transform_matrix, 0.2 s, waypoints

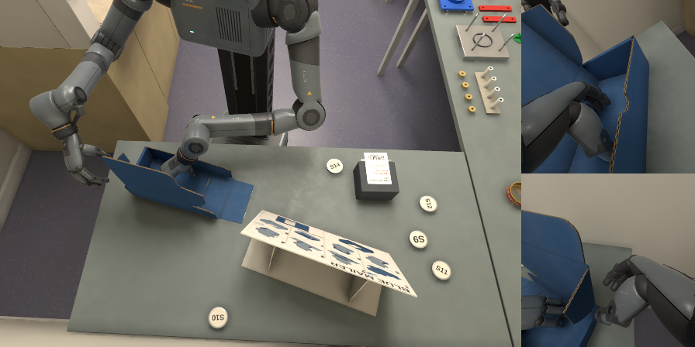R 571 -209 167, -12 53 -84, 99 13 -5, 43, tips 17 17 124, 26 77 125, 6 77 125, -15 77 121. L 487 -53 18, 8 4 -100, -64 77 -2, 83, tips 15 5 123, 28 -95 124, 6 -94 124, -17 -95 121. Base. Camera 813 361 1020, -39 -13 -91, -30 95 -1
right matrix: -0.085 0.990 -0.117 0.571 0.836 0.135 0.532 -0.209 0.542 -0.052 -0.839 0.167; gripper: 0.043; thumb: 0.017 0.017 0.124; index: 0.026 0.077 0.125; middle: 0.006 0.077 0.125; ring: -0.015 0.077 0.121
left matrix: -0.762 -0.642 0.084 0.487 -0.641 0.766 0.043 -0.053 -0.092 -0.021 -0.996 0.018; gripper: 0.083; thumb: 0.015 0.005 0.123; index: 0.028 -0.095 0.124; middle: 0.006 -0.094 0.124; ring: -0.017 -0.095 0.121
base: 0.000 0.000 0.000

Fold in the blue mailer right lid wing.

right matrix: -0.093 0.988 -0.120 0.537 0.848 0.142 0.510 -0.211 0.521 -0.054 -0.852 0.159; gripper: 0.032; thumb: 0.017 0.021 0.124; index: 0.026 0.072 0.125; middle: 0.006 0.072 0.125; ring: -0.015 0.071 0.121
left matrix: -0.751 -0.656 0.083 0.486 -0.654 0.755 0.044 -0.051 -0.091 -0.021 -0.996 0.032; gripper: 0.073; thumb: 0.016 -0.004 0.124; index: 0.028 -0.091 0.124; middle: 0.006 -0.091 0.124; ring: -0.016 -0.088 0.121
